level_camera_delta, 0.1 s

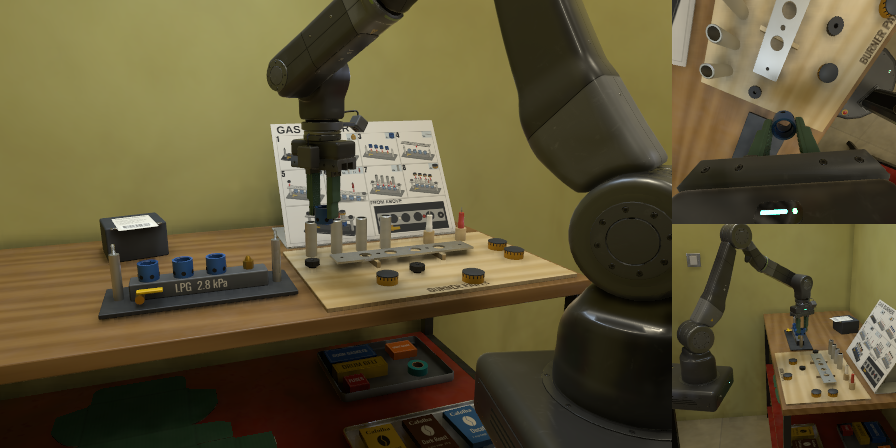R -23 190 871, 0 100 0, 74 0 -67, 32. Base. Camera 325, 0 24 97, 100 1 0

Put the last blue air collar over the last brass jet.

R447489488500500501468 B500500500
